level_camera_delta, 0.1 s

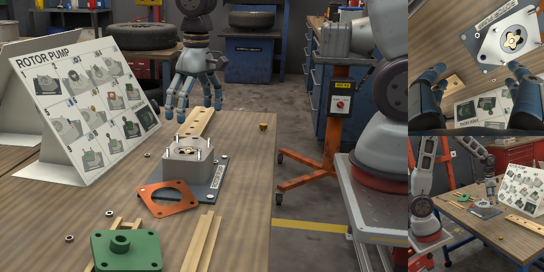R -19 279 943, -2 100 1, -65 -1 -76, 114, tips 18 -63 146, 18 67 147, -18 67 147, -18 -67 147. Base. Camera 405, 0 34 94, 100 -1 0

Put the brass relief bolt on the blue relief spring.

R515506518500500500485t500505500i500490500m500490500r500510500
